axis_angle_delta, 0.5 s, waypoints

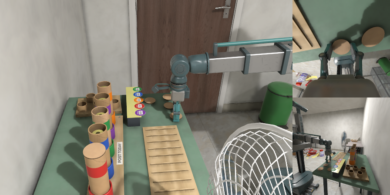R 718 -91 16, 0 0 -100, -17 -99 0, 53. Base. Camera 923 723 599, -8 -85 -51, -100 9 0

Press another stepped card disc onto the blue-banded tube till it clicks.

position: 0.0 0.0 0.0; gripper: 4.2
base: 0.0 0.0 0.0
